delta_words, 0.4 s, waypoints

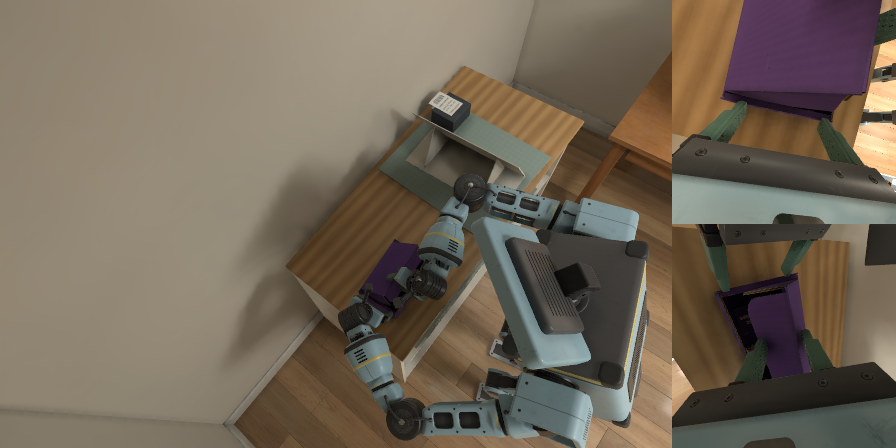R -21 1409 456, -46 82 33, -67 -57 47, 48. L -97 1485 401, 28 88 39, 81 0 -58, 100. Base. Camera 1562, -14 89 43, 99 16 0

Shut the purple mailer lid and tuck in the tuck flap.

R right 5 down 42 near 3 tipaway 0 close 10 L down 13 tipnear 1 tipleft 1 open 1 B500500500
